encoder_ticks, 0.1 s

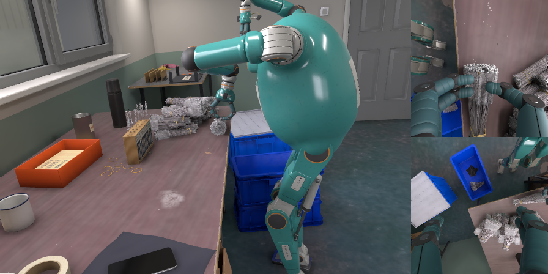R joints -28 103 69 108 113 -112 -63, 298 -451 1141, 0 0 -100, 0 100 0, 126, tips 0 -75 146, 12 74 147, -12 74 147. L joints 98 14 -91 102 73 -91 -59, 342 -42 822, 20 24 -95, 96 15 24, 18, tips 0 18 129, 12 -17 131, -12 -17 131. Torso joints 465. Base. Camera -108 1318 1273, 34 -87 -35, -94 -34 -8
1730,3221,2837,3278,3338,776,1335,126,0,-75,146,12,74,147,-12,74,147,3159,2212,1008,3208,2881,1013,1372,18,0,18,129,12,-17,131,-12,-17,131,465,0,0,2048

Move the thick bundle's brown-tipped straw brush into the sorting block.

1730,3222,2836,3277,3338,776,1334,126,0,-75,146,12,74,147,-12,74,147,3152,2212,1000,3204,2872,1019,1370,18,0,18,130,12,-17,131,-12,-17,131,464,0,0,2048
